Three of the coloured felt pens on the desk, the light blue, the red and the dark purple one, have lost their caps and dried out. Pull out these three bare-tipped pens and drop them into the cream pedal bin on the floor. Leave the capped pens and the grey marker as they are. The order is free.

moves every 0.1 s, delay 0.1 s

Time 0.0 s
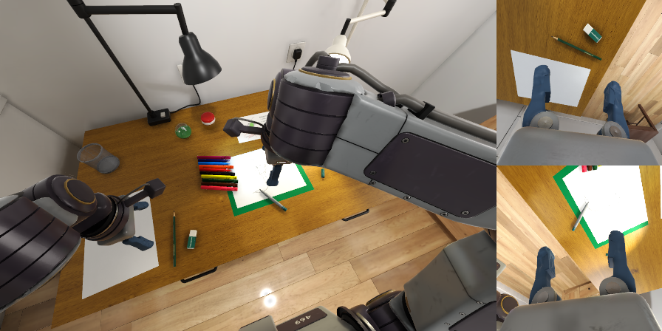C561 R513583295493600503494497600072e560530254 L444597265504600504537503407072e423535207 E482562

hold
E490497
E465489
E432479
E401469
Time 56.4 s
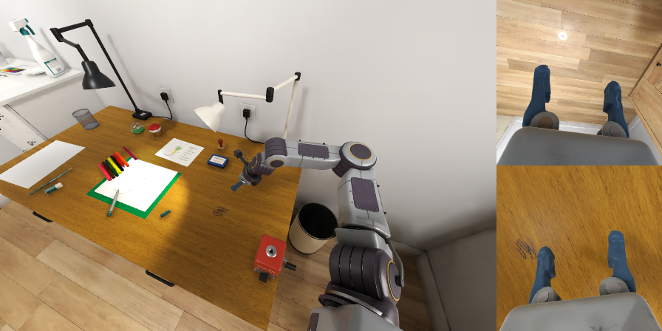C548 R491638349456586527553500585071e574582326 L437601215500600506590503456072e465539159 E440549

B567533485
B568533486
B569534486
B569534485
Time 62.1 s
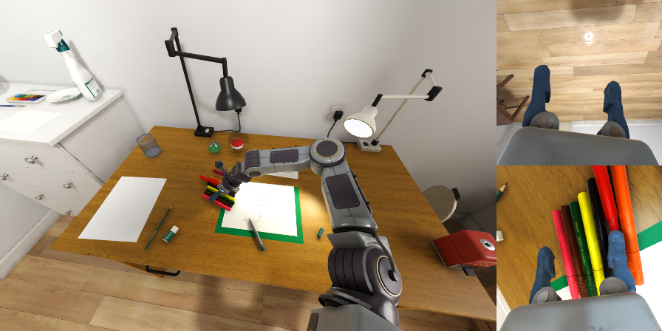C548 R467649342443582506546526585071e553580328 L437601215500600506590503456072e461539159 E440549

R486485525507500497500
R478490537513500494465
R469499545516501492500
R465505544516501491500
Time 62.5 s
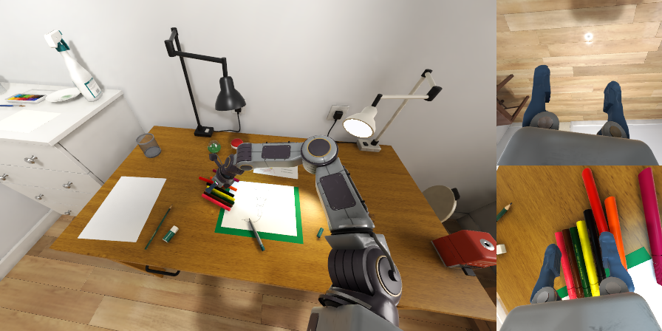C548 R462645350445583511546519587047e545577327 L437601215500600506590503456072e461539159 E440549

R469508534512501494500
R476507522508500496500
R487505511
hold
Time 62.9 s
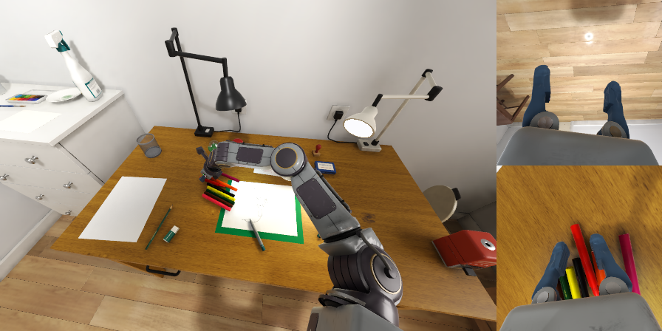C548 R451647363453585524547502588028e526580321 L437600215500600506590503456072e461539159 E440549

hold
hold
hold
R499501499500498500500
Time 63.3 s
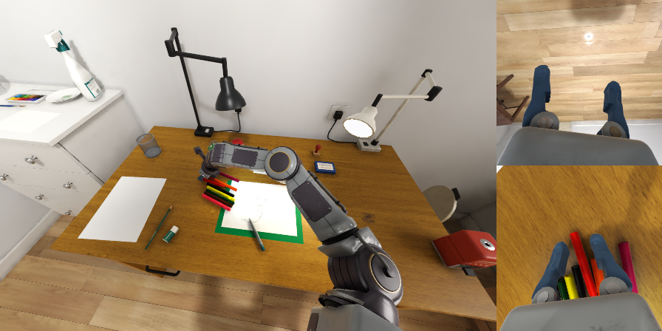C548 R450648364453585525547500588028e524581320 L437601215500600506590503456072e461539159 E440549

R499502497500496501500
R499504497500495501500
R500505497501494501500
R500507499501495500500
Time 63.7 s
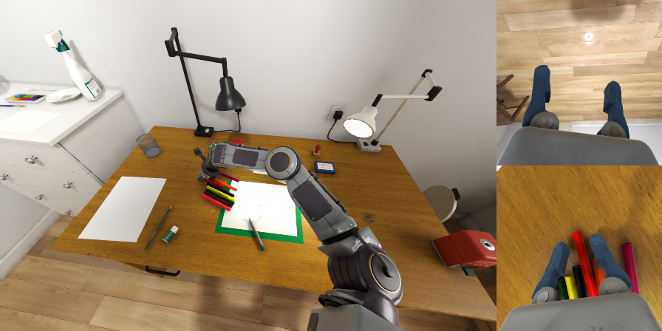C548 R449648363451584523543500590028e524581321 L437601215500600506590503456072e461539159 E440549

R500510499
R500510500500498500500
R499509500
hold
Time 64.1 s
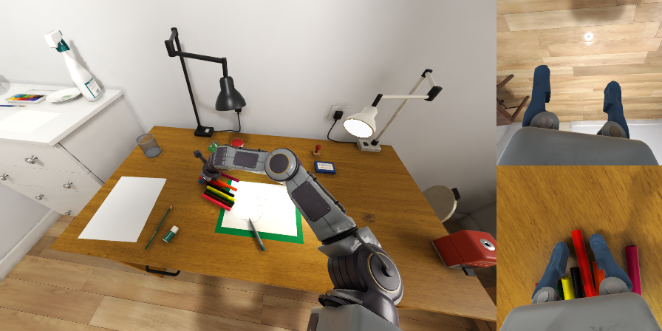C548 R449652363450584522540500592028e524583321 L437601215500600506590503456072e461539159 E440549

R500503500
hold
hold
R500501499500501500472
hold
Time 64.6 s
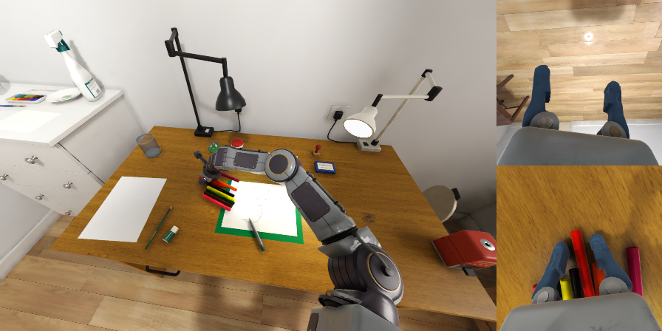C548 R449652363450584521539500592028e524583321 L437601215500600506590503456072e461539159 E440549

hold
hold
hold
hold
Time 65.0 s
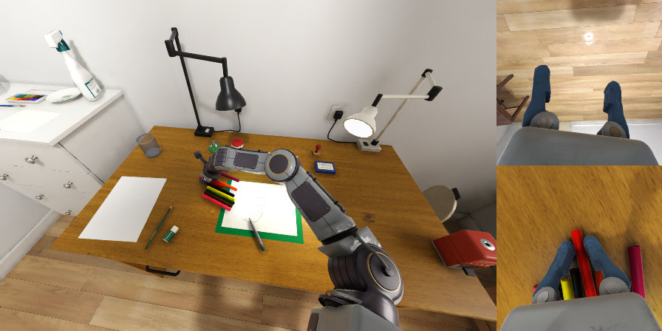C548 R449653363450584522540500592013e524583321 L437601215500600506590503456072e461539159 E440549

hold
hold
R501497500
R502490500
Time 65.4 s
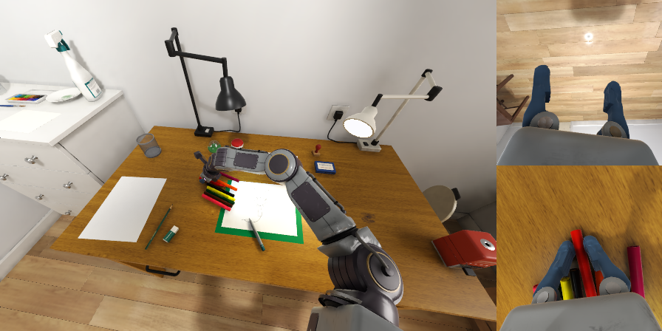C548 R449653363450584522540500592012e524583321 L437601215500600506590503456072e461539159 E440549

R507481498
R515474495
R526471491499501499500
R539473487499503499500
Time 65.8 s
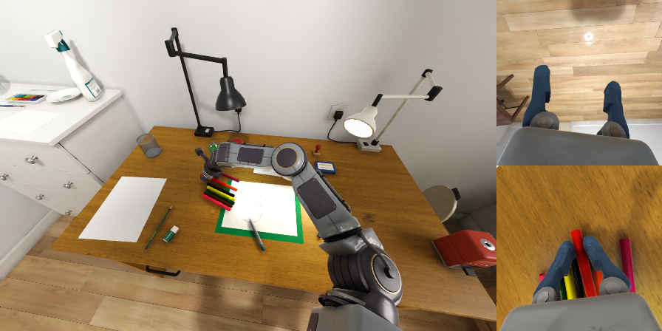C548 R453646362450584522540499592012e528579322 L437600215500600506590503456072e461539159 E440549

R548478484499505498500
R553485482499506498500
R554491482498507498500
R553495482498506498500
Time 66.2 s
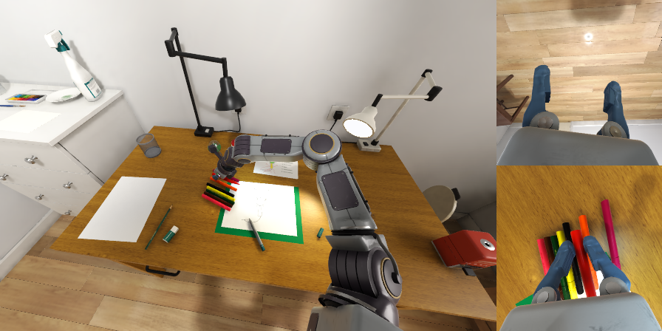C548 R470638356453584525546499589012e546572325 L437601215500600506590503456072e461539159 E440549

R549499483498505498500
R543501485499504499500
R533502488499503499500
R524502491499502499500
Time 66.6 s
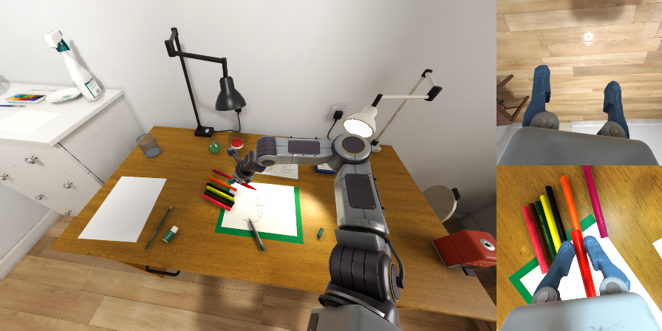C548 R486637351455585527551500586012e564575326 L437601215500600506590503456072e461539159 E440549

R515502495
R508501498500501499500
R503501499
hold
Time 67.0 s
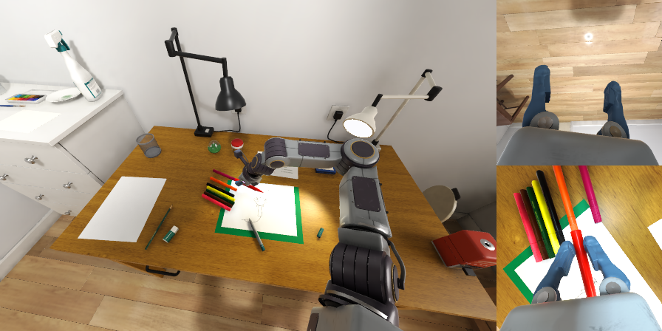C548 R492638349456586527553500585012e571579325 L437601215500600506590503456072e461539159 E440549

hold
hold
B498499500
B494497501
B490495502
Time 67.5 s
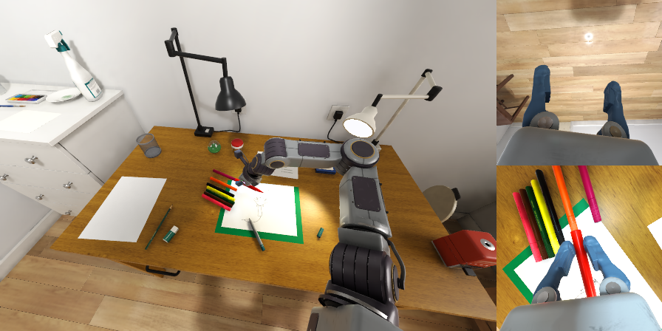C548 R492638349456586527553500585012e571579325 L437600215500600506590503456072e461539159 E440549

B485493503
B481490504
B477488505
B473486506
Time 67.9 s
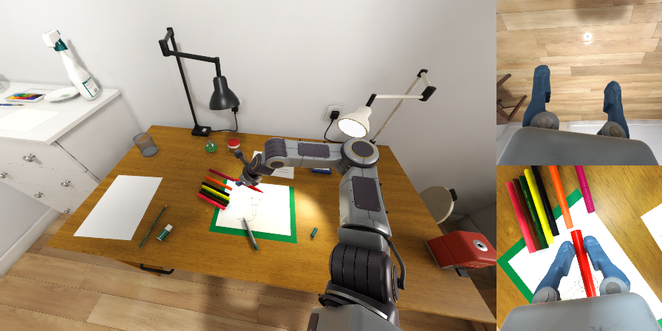C548 R492638349456586527553500585012e571579326 L437600215500600506590503456072e461539159 E440549

B469484507
B465482508
B461481508
B457479509
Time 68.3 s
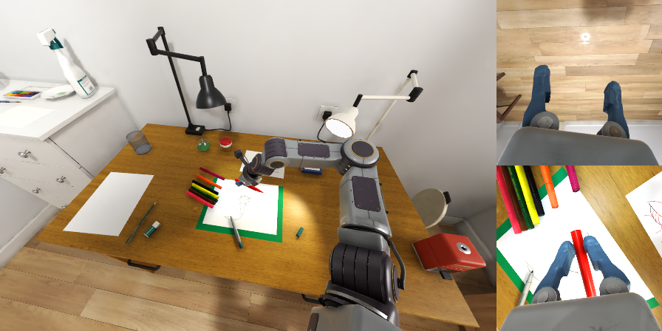C548 R492638349456586527553500585012e569579326 L437600215500600506590503456072e458539159 E440549

B454477509
B452475510
B449473511
B446472512
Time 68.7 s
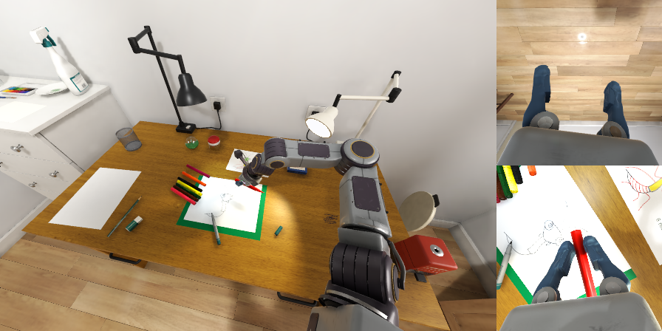C548 R492638349456586527553500585012e571579326 L437600215500600506590503456072e461539159 E440549

B443471512
B441470512
B439469513
B437468514
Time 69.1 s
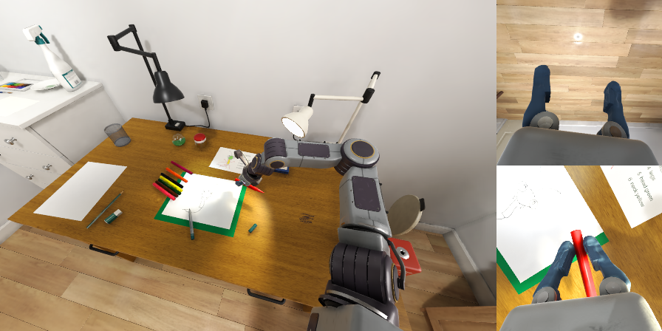C548 R492638349456586527553500585012e568579326 L437600215500600506590503456072e457539160 E440549

B435467514
B434466514
B433465514
B433465514
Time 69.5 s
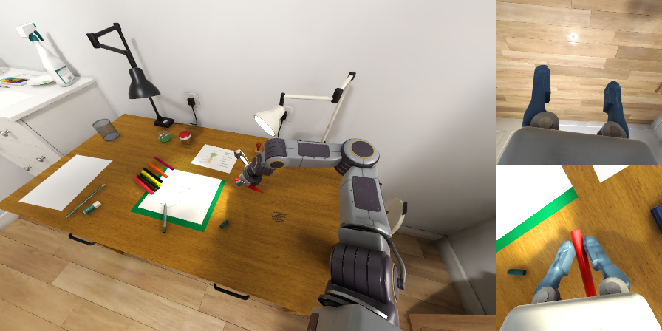C548 R492638349457586527553500585012e567579326 L437600215500600506590503456072e457539160 E440549

B432465514
B432465514
B432465514
B433465514
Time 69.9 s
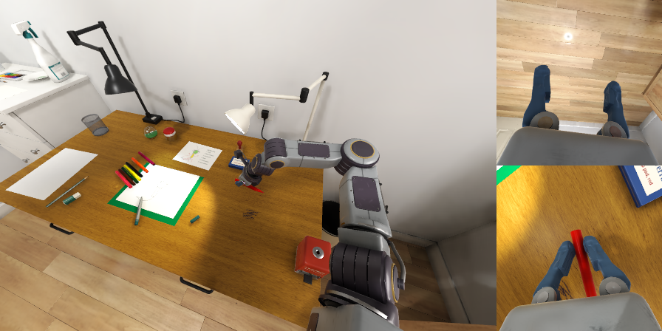C548 R492638349457586527553500585012e567579326 L437600215500600506590503456072e456539160 E440549

B433466514
B434466514
B435467514
B437467514
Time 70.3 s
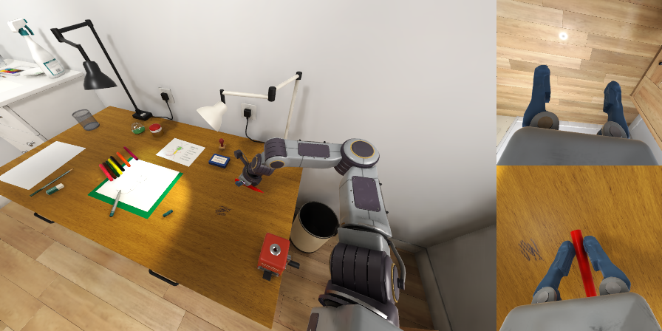C548 R492638349457586527553500585012e567579326 L437600215500600506590503456072e457539160 E440549

B439468513
B441470513
B443471512
B445472511
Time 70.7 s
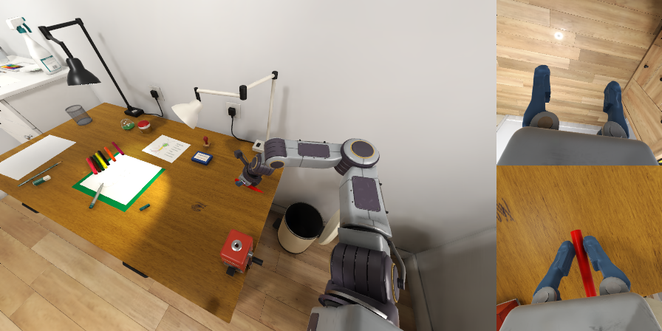C548 R492638349457586527553500585012e568579326 L437601215500600506590503456072e457539160 E440549

B448473511
B451475511
B454477510
B457478509
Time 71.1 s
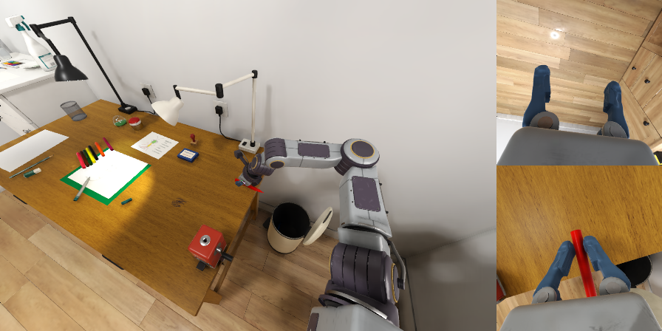C548 R492638349456586527553500585012e568579326 L437601215500600506590503456072e458539159 E440549

B461480508
B465482507
B468484506
B472486506
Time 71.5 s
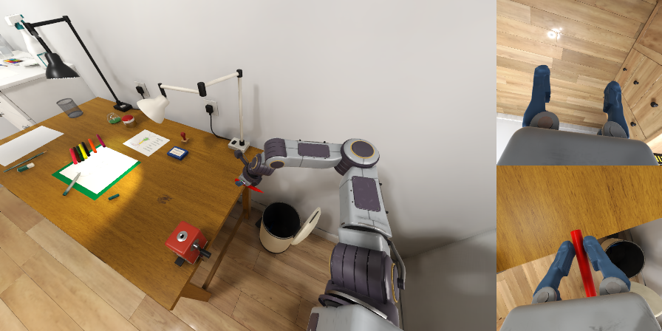C548 R492638349456586527553500585012e569579326 L437601215500600506590503456072e459539159 E440549

B476488505
B480490504
B485492503
B489495503
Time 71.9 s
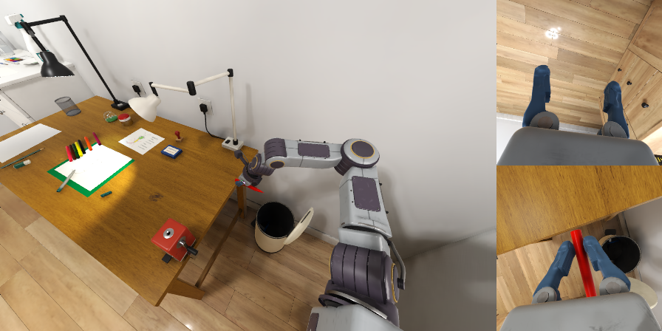C548 R492638349456586527553500585012e570579326 L437601215500600506590503456072e460539159 E440549

B493497502
hold
hold
hold
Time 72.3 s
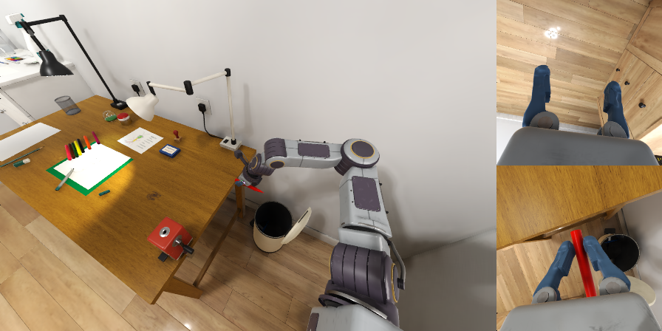C548 R492638349456586527553500585012e571579326 L437601215500600506590503456072e461539159 E440549

hold
hold
R506506500500501500500
R513513501500502500500
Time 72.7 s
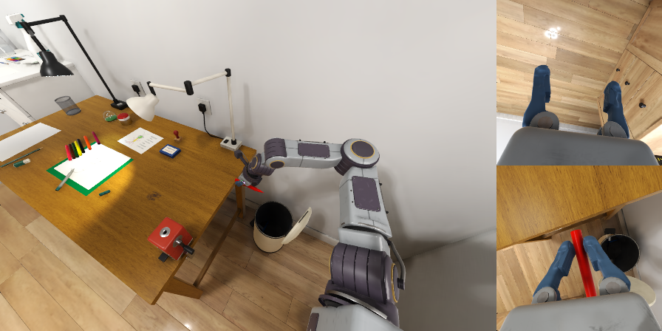C548 R492638349456586527553500585012e571579325 L437601215500600506590503456072e461539159 E440549

R523525503500504500500
R530535505499506499500
R532545510499508499500
R532552514499509499500
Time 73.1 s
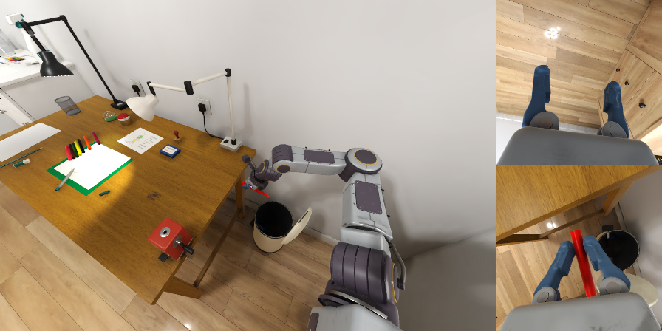C548 R500647350458586529557500582011e577586325 L437601215500600506590503456072e461539159 E440549

R529557518499510499500
R526558521499511499500
R523559523500512499500
R521559524500512499500
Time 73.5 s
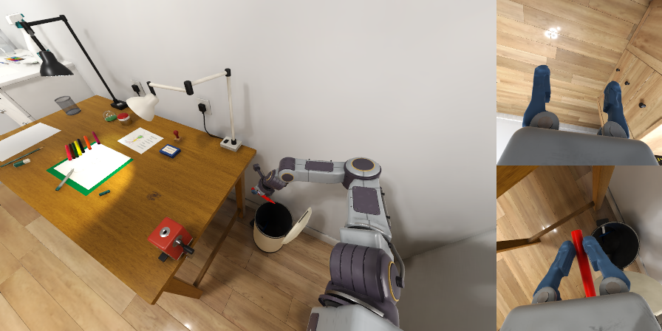C548 R510667357463587532567501574010e581594323 L437601215500600506590503456072e461539159 E440549

R520559525500512499500
R518559524500512499500
R517560522500511500500
R516560520499511500500
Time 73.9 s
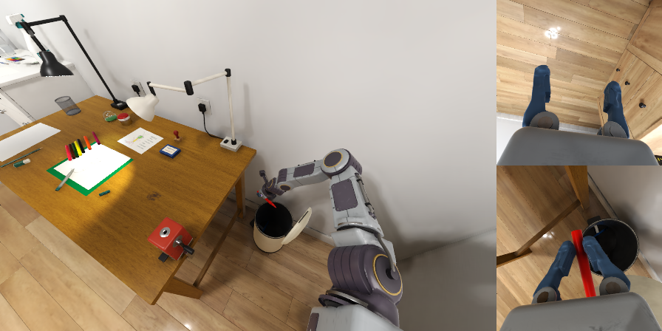C548 R517689366470588537578500563010e567590328 L437601215500600506590503456072e461539159 E440549

R518561517499510500500
R519561515499510499500
R522561510499509499500
R524559505500509500500
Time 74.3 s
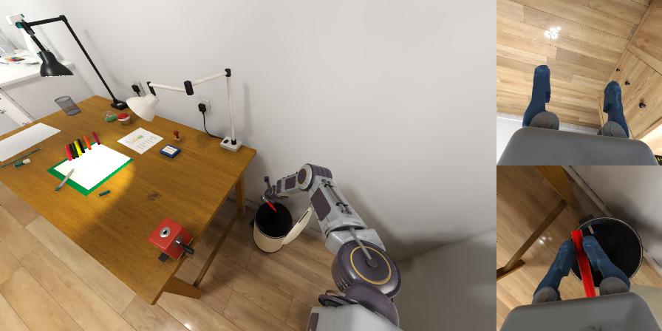C548 R524711373476589539585500552010e552605328 L437600215500600506590503456072e461539159 E440549

R525552499500506500500
R525543494
R520531492
R515521492
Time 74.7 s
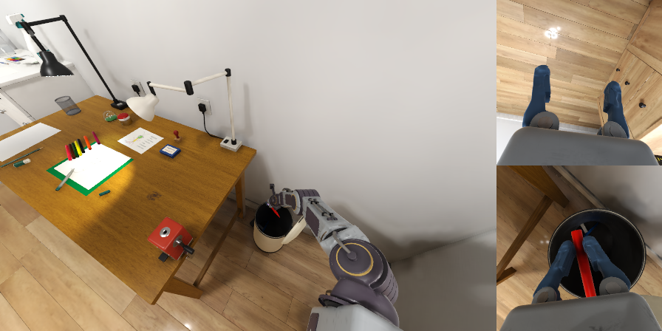C548 R533728373479589540588500547010e549626319 L437600215500600506590503456072e461539159 E440549

R508512494
hold
hold
R500500500
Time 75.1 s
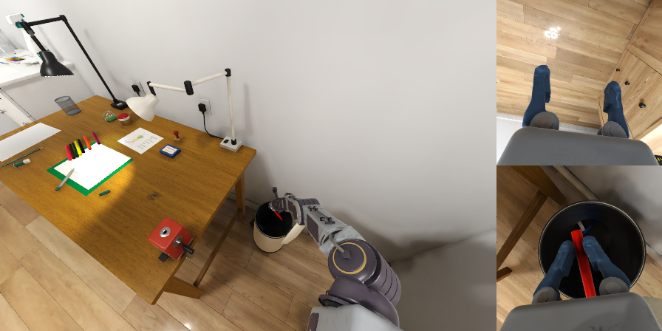C548 R536732371479589541588500547010e551633314 L437601215500600506590503456072e461539159 E440549

hold
R500500500500501500519
hold
hold
hold
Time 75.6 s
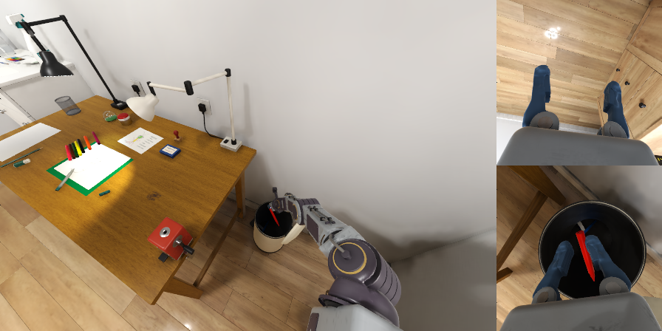C548 R536732371479589541589500546021e551633314 L437601215500600506590503456072e461539159 E440549

hold
hold
R500499500500500500503
R496495502
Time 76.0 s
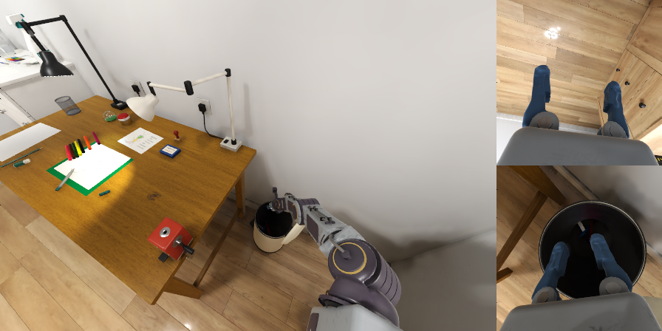C548 R536732371479589541589500546029e551633314 L437601215500600506590503456072e461539159 E440549

R490488505500500500513
R481477507500499500500
R476466507500498500516e498457525
R473455503500496500500
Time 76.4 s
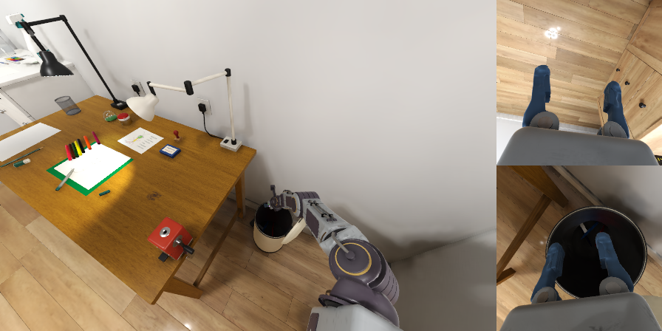C548 R532727373479589541589500546044e550628318 L437601215500600506590503456072e461539159 E440549

R474447498500494501517
R475443492500491501500
R478443488500490501515
R480443484500490501500
